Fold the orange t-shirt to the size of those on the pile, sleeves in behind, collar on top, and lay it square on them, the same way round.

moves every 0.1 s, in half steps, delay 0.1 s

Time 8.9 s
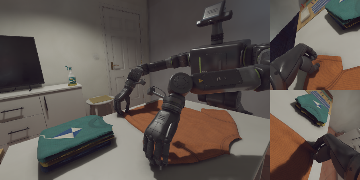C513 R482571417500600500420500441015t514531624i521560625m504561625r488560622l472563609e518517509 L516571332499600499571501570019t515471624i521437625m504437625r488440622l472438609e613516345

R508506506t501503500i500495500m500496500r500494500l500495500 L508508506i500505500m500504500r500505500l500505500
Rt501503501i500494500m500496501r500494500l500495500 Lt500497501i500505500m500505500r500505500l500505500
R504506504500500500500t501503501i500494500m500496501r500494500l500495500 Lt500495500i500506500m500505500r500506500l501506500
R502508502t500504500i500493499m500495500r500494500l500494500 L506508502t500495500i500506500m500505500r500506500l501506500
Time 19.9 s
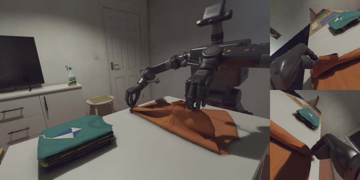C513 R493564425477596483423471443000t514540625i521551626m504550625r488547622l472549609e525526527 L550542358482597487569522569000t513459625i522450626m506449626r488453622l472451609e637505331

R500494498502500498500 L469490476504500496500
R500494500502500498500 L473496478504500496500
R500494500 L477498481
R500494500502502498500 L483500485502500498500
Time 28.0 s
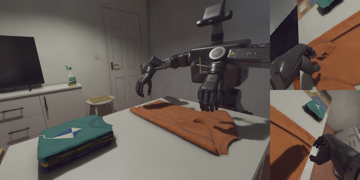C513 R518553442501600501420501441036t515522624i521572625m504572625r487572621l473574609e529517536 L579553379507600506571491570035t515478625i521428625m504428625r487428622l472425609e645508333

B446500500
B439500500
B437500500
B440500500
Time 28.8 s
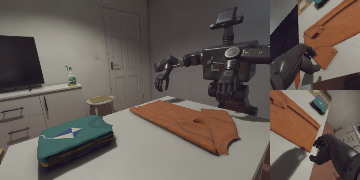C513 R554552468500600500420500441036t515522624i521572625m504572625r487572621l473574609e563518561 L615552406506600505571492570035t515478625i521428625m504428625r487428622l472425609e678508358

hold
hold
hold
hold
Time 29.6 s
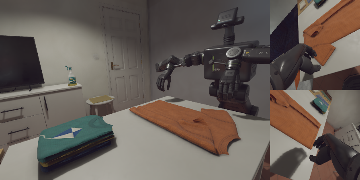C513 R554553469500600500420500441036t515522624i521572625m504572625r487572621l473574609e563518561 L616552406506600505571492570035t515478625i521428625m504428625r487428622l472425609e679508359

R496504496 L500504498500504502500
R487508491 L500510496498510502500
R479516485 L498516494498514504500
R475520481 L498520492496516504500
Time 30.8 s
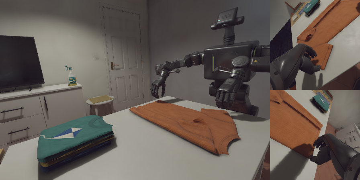C513 R542563461500600501420500441036t515522624i521572625m504572625r487572621l473574609e561523554 L613563402500600500588500548035t515478625i521428625m504428625r487428622l472425609e690514357

hold
hold
hold
R502504502 L502504502
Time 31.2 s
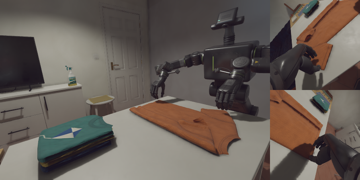C513 R541563460500600500420500441036t515522624i521572625m504572625r487572621l473574609e561523554 L613563402500600500588500547035t515478625i521428625m504428625r487428622l472425609e690514357

R502510504498500500500 L502510502
R502518504 L502518502502500502500
R500520504 L500520500
R500520504 L502520500
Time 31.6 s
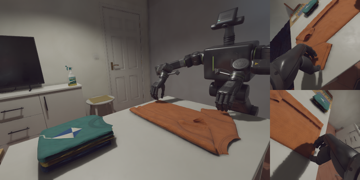C513 R541567461500600500420500441036t515522624i521572625m504572625r487572621l473574609e562524555 L613566402500600501588500547035t515478625i521428625m504428625r487428622l472425609e691516357

R500516504 L502516500500498500500
R502508502 L502510502
hold
hold
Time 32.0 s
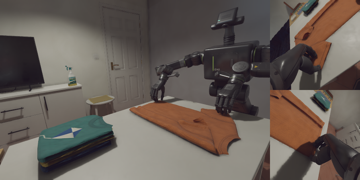C513 R541569461500600500420500441036t515522624i521572625m504572625r487572621l473574609e563525556 L613569403500600501588500548035t515478625i521428625m504428625r487428622l472425609e691517357

hold
R502500500
R502502500 L502502500
R502504500 L502504500
R502504500 L502506500
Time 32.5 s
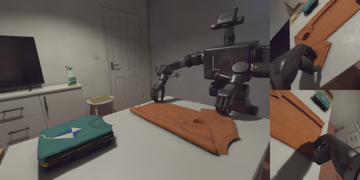C513 R541570461500600500420500441036t515522624i521572625m504572625r487572621l473574609e563525556 L613570402500600501588500548035t515478625i521428625m504428625r487428622l472425609e691518357

R502506502 L502506500
R502506502 L502506500
R502506502 L502504502
R502506500 L502506502
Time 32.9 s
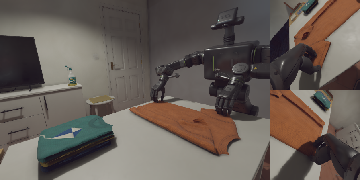C513 R541571461500600499420499441036t515522624i521572625m504572625r487572621l473574609e563525556 L613571402500600501588500548035t515478625i521428625m504428625r487428622l472425609e691518357

hold
Li501500500
L502504500
Ri500500501
Rm500500501
R502506502i500501501
R502506502 Lt499500499
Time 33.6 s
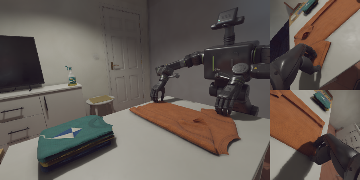C513 R541571461499600499420499441035t515521624i521571626m504572625r487572621l473574609e563526556 L613571402499600500588500548035t515479624i521428625m504428625r487428622l472425609e691518357

hold
Ri500498500m500499500r500499500l500499500 Lt499498500r500502500l500501500
R500506500t500504500i500494499m500495500r500495500l500495500 L500504500t500496500i500504500m500504500r500506500l500505500
R498506498 L498504498
R498504498t500504500i500494500m500496500r500495500l500495500 L496504498t500496500i500504500m500504500r500506500l500505500
R498504498t500504500m500496500r500495500l500495500 L496504498t500496500i500504500m500504500r500506500l500505500
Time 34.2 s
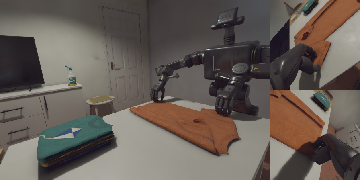C513 R541571461499600499420499441027t515525624i521566625m504567625r487568621l473570609e563526555 L612571402499600500588500548029t515476624i521431625m504431625r487433622l472430609e691518357

R498504498i500496500r500495500l500495500 L496504498i500504500m500504500r500506500l500505500
R496506496t500504500i500494500m500496501r500495500l500495500 L494504496t500496500i500504500m500504500r500506499l500505500
R496506496t500504500i500495500m500496501r500495500l500495500 L494504496t500496500i500504500m500504500r500506499l501505500
R496506496t500504500i500495500m500496501r500495500l500495500 L494504498t501496500i500503500m500504500r500506500l501505500
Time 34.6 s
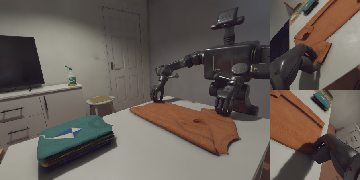C513 R540571460499600499420499441018t515529624i521561625m504562625r487562621l472564609e562526554 L611571401500600501588500548021t514473624i521437625m504437625r487441622l472436609e690518357

R498506496t500504500i500495500m500496500r500495500l500495500 L496504498t501495500i500503501m500503501r500505500l500505500
R496506496t500504500i500495500m500496500r500495500l500495500 L496504496t501495500i500503501m500503501r500505500l500505500
Rt500504500i500495500m500496501r500495500l500495500 L496504498t500495500i500503501m500504501r500505500l500505500
Rt499505500i500495500m500496501r500495500l500495500 Lt500495500i500505500m500504500r500505500l500505500
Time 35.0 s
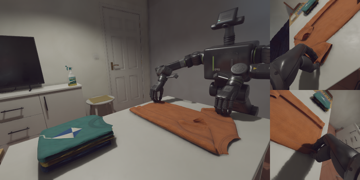C513 R538571459500600499419499441008t516533624i521555625m504556625r487556622l472557609e562526553 L610571401499600501588500548011t515468624i521442625m504442625r487447622l472442609e690518357

Rt499505500i500495500m500496501r500495500l500495500 Lt500495500i500505500m500504500r500505500l500505500
Rt500506500i500494499m500495500r500495500l500495500 Lt500495500i500505500m500505500l500505500
Rt500507500m500495500r500495500l501495500 Lt500494500i500505500l500505500
Rt500503499m500495500 Lt500494500i500506499m500505500
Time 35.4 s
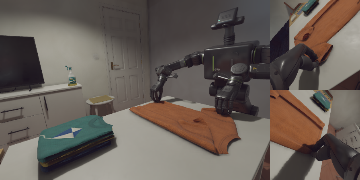C513 R538571459500600499420499441001t515535625i521551626m504551625r487549622l472551609e562526553 L610571401499600500588500548001t515463625i521447626m504447625r487453622l472449609e689518358

R502506502t501515495i499492497m500497498 Lt500493500m500505500
R502506502t503530487i498483493m501493496 Lt500495499i500505498m500505499
Rt505543478i497477488m501490494 Lt501486495i499508497m500503498
Rt505543476i497476487 Lt503470487i498517493m501507496
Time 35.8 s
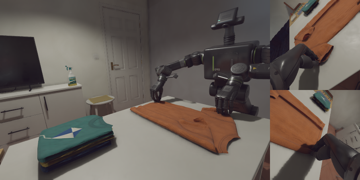C513 R538571459500600499420499441000t515536625i521550625m504549625r487547622l473549609e562526553 L610570401499600500588500548000t515462626i522449626m504449626r487453622l472451609e689518357

Lt506458477i497524489m501511494
Lt506457476i498525488m501511494
hold
Rt505541477
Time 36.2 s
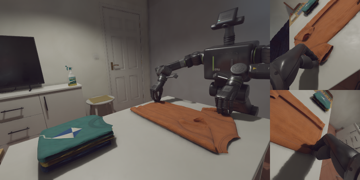C513 R538571459500600499420499441000t516538625i522551626m504548624r487547622l473549609e562526553 L610571401499600501588500548000t514461625i521449626m504450625r487453622l472451609e689518358

L502504500
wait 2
R502498502 L502492500
R502494500504500498500 L502482500500502498500
R502492500 L498472498500502496500
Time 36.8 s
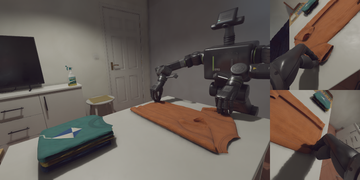C513 R538570459500600499420500441000t516539625i522551626m504548624r487547622l473549609e562526553 L610570401500600501588500548000t515461625i521450626m506450626r487453622l472451609e689518357

R500490500504500498500 L498468498502502496500
R500488500502500498500 L496466498
R500488498502500496500 L496466496502500498500
R500488498502500496500 L492466494504500496500
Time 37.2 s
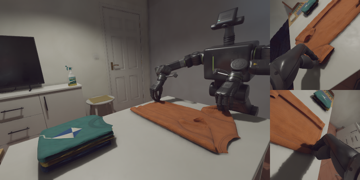C513 R538569459502600502420503441000t515539625i522551626m504548624r487547622l473549609e561525552 L609564400502600501588497547000t515461625i521449626m506450626r487453622l472451609e688514357

R498488498504500496500 L490464493
R498488498 L487462491504500496500
R498488498502500496500 L485462487502500496500
R496488496502500496500 L481462485504500496500
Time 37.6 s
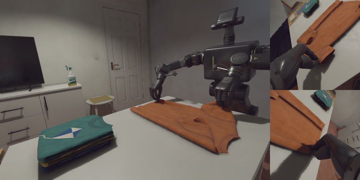C513 R538567459505600504420506441000t515539625i522551626m504548624r487547622l473549609e560524551 L607557399505600504588494547000t515461625i521449626m506450626r487453622l472451609e687511357

R494488496504500496500 L477464483504500496500t506457475e486474501
R494488494504500496500 L475464481504500496500
R496488494504500496500 L471466478504500496500
R494490494504500496500 L469470476504500496500
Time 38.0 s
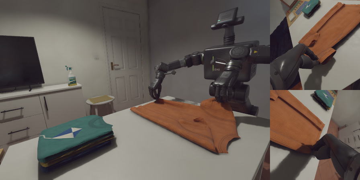C513 R537565458507600506420509441000t515539625i522551626m504548624r487547622l473549609e560523549 L603551396508600506588490547000t515461625i521449626m506450626r487453622l472451609e685507357

R494490494504500496500 L464472474504498494500
R492490494504500496500 L464476474504500494500
R492492492504500494500 L462478470504500496500
R490494493504500494500 L460484468504500496500
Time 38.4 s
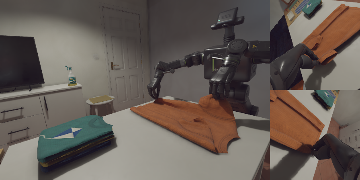C513 R535563457511599508420514441000t515539625i522551626m504548624r487547622l473549609e558522545 L595546390512599509587485547000t515461625i521449626m506449626r487453622l472451609e679504358

R492494492504500496500 L458490468504500496500
R492494492504500496500 L458496470504500496500
R492496492504500496500 L458498468504500496500
R492498492504500496500 L460504470502500496500
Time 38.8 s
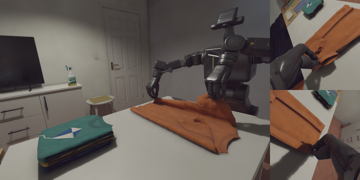C513 R533563455515598511421518442000t515539625i522551626m504548624r487547622l473549609e558522541 L587544384515598512587481546000t515461625i521449626m506449626r487453622l472451609e673504360

R492500494504500496500 L460508470502500494500
R492500494504500494500 L462514472504500494500e465498516
R492500494504500494500 L464518472504500496500
R494502492504500496500 L468520474504500496500
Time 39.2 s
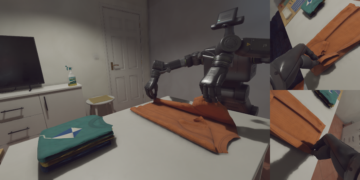C513 R531563454519597514422523442000t515539625i522551626m504548624r487547622l473549609e557521538 L579546378520597514586476545000t515460625i521449626m506449626r487453622l472451609e666504363

R494502494504500496500 L471524478
R494504496504500496500 L473526480504498496500
R496504496504500496500 L477528481502498496500
R498504496 L479528483504500496500
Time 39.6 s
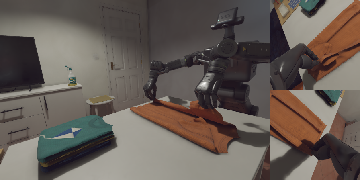C513 R530564453522596516423527443000t515540625i522551626m504548624r487547622l473549609e557521535 L573552373523596517585472545000t515460625i521449626m506449626r487453622l472451609e661506366

R498504496502500496500 L483528487
R498504498502500496500 L485530489504500496500
R498504498504500496500 L490528493
R498502498 L492528492502500496500
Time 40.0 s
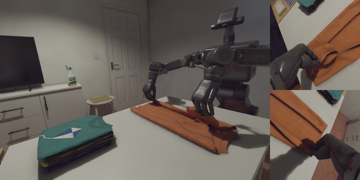C513 R529565452524595518424530443000t515540625i522551626m504548625r487547622l473549609e557522533 L569557371525595519584469545000t515460625i521449626m506449626r487453622l472451609e656509369

R500502498504500498500 L494526494502500498500
R500502498502500498500 L496526496502500498500
R500504500502500496500 L498524498502500498500
R502504500 L500522498502500496500
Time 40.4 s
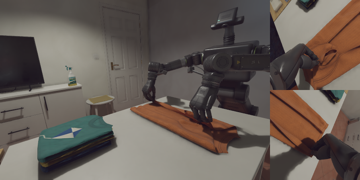C513 R528566452526595520424533444000t515540625i522551626m504548625r487547622l473549609e556522532 L568563370527594520583466544000t515460625i521449626m506449626r487453622l472451609e654511371

R502502500502502498500 L502518498
R502500500 L502510500
hold
L502498502
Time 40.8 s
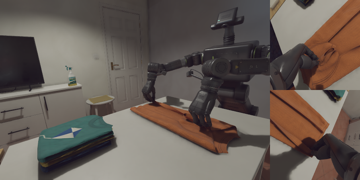C513 R528567452528594520424534444000t515540625i522551626m504548625r487547622l473549609e556522531 L568566370529593521583465544000t515460625i521449626m506449626r487453622l472451609e653512372

hold
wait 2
R500496498 L500496498
R496494496 L498494496
R494492492 L494492494
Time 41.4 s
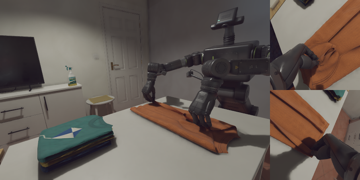C513 R528567451528594520424534444000t515540625i522551626m504548625r487547622l473549609e556522531 L567566369529593521583465544000t515460625i521449626m506449626r487453622l472451609e653512372

R492492492500498500500 L492492492
R489492491 L489494491
R489494491 L489494491
R489496491 L487496491
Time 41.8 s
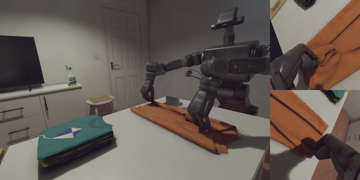C513 R526566450528594521425534444000t515540625i522551626m504548625r487547622l473549609e556521528 L565565368529593521583465544000t515460625i521449626m506449626r487453622l472451609e650512374

R490498493 L489498491
R492500494 L492500492
R494500494 L494500494
hold
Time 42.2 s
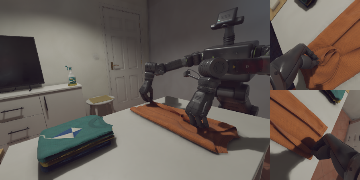C513 R524566448528594521425534444000t515540625i522551626m504548625r487547622l473549609e556521526 L563566366529593521583465544000t515460625i521449626m506449626r487453622l472451609e648511377

hold
hold
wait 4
L504498500502500500500
hold
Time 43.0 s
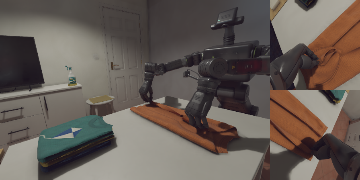C513 R523566448528594521425534444000t515540625i522551626m504548625r487547622l473549609e556521526 L562566366529593521583465544000t515460625i521449626m506449626r487453622l472451609e647511377

hold
hold
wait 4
R500498500498500502500t505539478i496475487r500501500l499501500 L502496502498500502500t506459477i497524488r500499500l500499500
R500498498498502504500t503524488i498487494m501500498r499508501l498507501 L500496500496500504500t503474487i499512495m499502497r500492501l499493501
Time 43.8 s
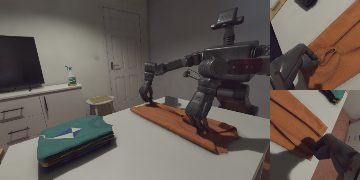C513 R523566448527594520425534444000t515540625i522551626m504548625r487547622l473549609e556521526 L562566366529593521583465543000t515460625i521449626m506449626r487453622l472451609e647511377

R498496498496502506500t500497498i499509499m500512500r499521502l498518502 L498496498494500506500t501501497i500491499m498485500r498479502l498481501
R498496496494500508500t499479501i499520500m500525502r500528501l500524500 L498496496494500506500t500520499i500478499m498480500r498474500l500474500
R496496498493500510500t500476501i499523499m500521501r500520500 L498496496492498508500t500525500i499477499m499483500r501481499l501481499
R496498496491500513500m500516500r501510498l501509499 L498496496491498513500i499482500m499487500r502490498l502490499e513498485
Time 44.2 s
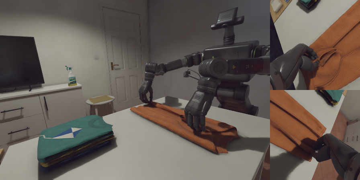C513 R522566447522596517423528443030t515525625i521569626m504570626r487573623l472572610e556521528 L561565365524595518584470545028t515474624i522431625m504431625r486428622l471427610e649512375

R496498494491500513500t500493499i500507499m500506499l501506499 L496498494489500515500t500508500i499494500l501496499
R496498492489500515500t500499500i500501500 L494496492489500517500m500497500
R491496490487500517500 L489496491489500517500r500499500
R489498489487500517500 L487498489489500517500
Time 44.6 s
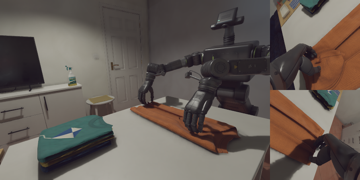C513 R520566446513599510421516442043t515518625i521576625m504575625r487576622l472577609e557523531 L559565363515598510586482547042t515482624i521424625m504425625r487425621l472423609e653512372

R485500485489500517500 L481498487489500517500
R483500481491500515500 L479498485489500517500
R481500481491500513500 L477498483489500517500
R479500481491500511500 L475498479489500515500
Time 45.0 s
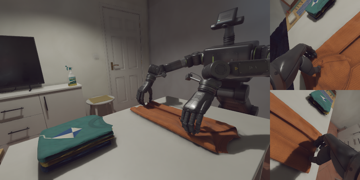C513 R516567442503600503420504441043t515518625i521575625m504575625r487576622l472577609e557524531 L555565360504600503588495548042t515482624i521425625m504425625r487424621l472423609e654513372

R477500481494500508500 L475498479491500513500
R477496479 L475496481492500508500
R477492481 L477492481494500508500
R479486483 L479488483494500508500
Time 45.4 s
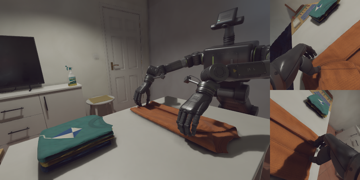C513 R511567438500600500420500441043t515518625i521575625m504575625r487576622l472577609e557524527 L549565356497600497588504548042t515482624i521425625m504425625r487424621l472423609e651514374

R483478487 L485478489494500508500
R487466489 L489468491
R491452490 L496456494498500504500
R494444494 L498450498e494472502
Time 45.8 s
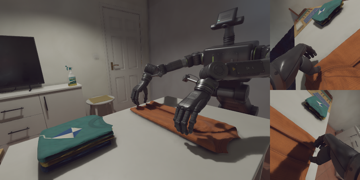C513 R508561435500600500420500441043t515518625i521575625m504575625r487576622l472577609e556521524 L546560354493600495587508548042t515482624i521425625m504425625r487424621l472423609e650512375

R498438498 L502446500
R500440498 L502446500
R502458500 L504466502
hold
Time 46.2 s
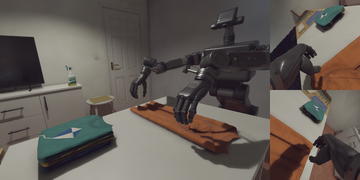C513 R507551435500600500420500441043t515518625i521575625m504575625r487576622l472577609e555516522 L546551354493600495588509548042t515482624i521425625m504425625r487424621l472423609e650507374

hold
L502498500
hold
R502494506502500498500 L502496502500502500500
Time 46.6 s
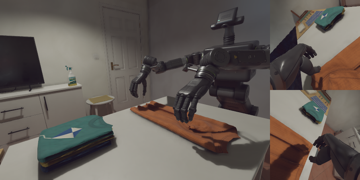C513 R507551435500600500420500441043t515518625i521575625m504575625r487576622l472577609e555516523 L546551354493600495587509548042t515482624i521425625m504425625r487424621l472423609e650507374

R503490518504502494500 L502494506500504498500
R502486532507504490500 L502490508500506498500
R503484544511506487500 L503488512500508498500
R503480552515508485500 L505486514502510498500
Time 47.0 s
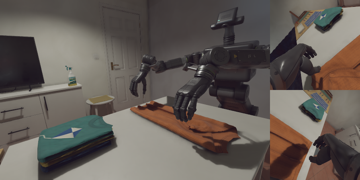C513 R508549440506600505418508443043t515518625i521575625m504575625r487576622l472577609e555514524 L546550355494600495589507544042t515482624i521425625m504425625r487424621l472423609e650506374

R506476560517508483500 L505486516502512498500
R506476564519508479500 L505484516502514498500
R504476570519510479500 L503486518502514496500
R504474572521510477500 L503484518502514496500
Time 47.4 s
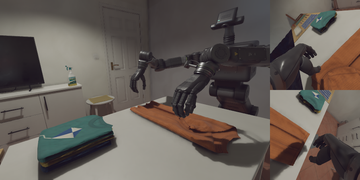C513 R508545453519597516417525449043t515518625i521575625m504575625r487576622l472578609e554510527 L546547358496600497593505536042t515482624i521425625m504425625r487424621l472423609e650506374

R504474574521510477500 L503484520502514496500
R506474572521508477500 L503482520502514498500
R504476570521510479500 L503484518502514498500
R506478562519508481500 L503486516502512498500
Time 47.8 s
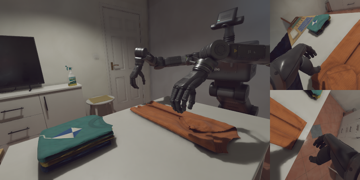C513 R509541466533591526419541458043t515518625i521575625m504575625r487576622l472578609e554507528 L546545361498600498596503529042t515482624i521425625m504425625r487424621l472423609e649505375

R505480556517508483500 L503488514502512496500
R505482548513506485500e500476504 L503488512502510496500
R502486540511506487500e500468502 L505490510502508498500
R504488528508504492500e500474502 L504492506
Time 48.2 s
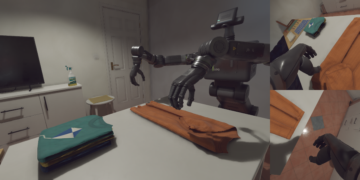C513 R510537478546583533423555468043t515518625i521575625m504575625r487576622l472578609e554501530 L546543364500600499598500521042t515482624i521425625m504425625r487424621l472423609e648504376

L504494504500502500500
R504496504502500500500
hold
hold
R505498482498496502500 L504498500
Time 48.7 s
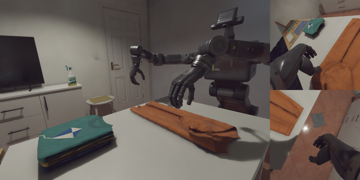C513 R510537480547581535424557470043t515518625i521575625m504576625r487576622l472578609e554500530 L546543365500600499598500520042t515482624i521425625m504425625r487424621l472423609e648503376

R508498463494494504500
R511500445490490509500
R514500435489490511500
R516502425487488511500
